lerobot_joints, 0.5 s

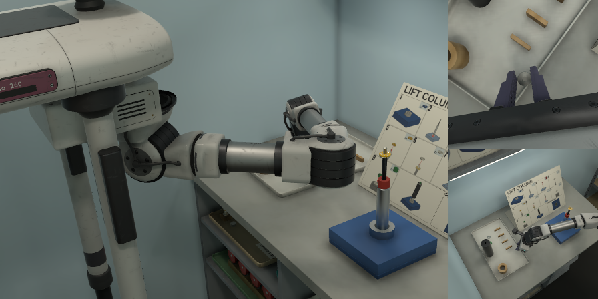R joints 48 89 -97 117 -105 63 28, 730 139 60, 29 28 -92, 70 -71 0, 23. Torso joints 613. Base. Camera -106 -1036 819, 40 81 -43, 87 -48 -8
{"j1.pos": 48.4, "j2.pos": 89.2, "j3.pos": -97.1, "j4.pos": 117.3, "j5.pos": -104.8, "j6.pos": 62.7, "j7.pos": 27.7, "grip.pos": 21, "t1.pos": 613.4, "forward.pos": 0.0, "left.pos": 0.0, "turn_left.pos": 0.0}

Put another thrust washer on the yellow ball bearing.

{"j1.pos": 61.9, "j2.pos": 96.0, "j3.pos": -87.5, "j4.pos": 123.7, "j5.pos": -96.0, "j6.pos": 68.3, "j7.pos": 32.5, "grip.pos": 17, "t1.pos": 613.4, "forward.pos": 0.0, "left.pos": 0.0, "turn_left.pos": 0.0}
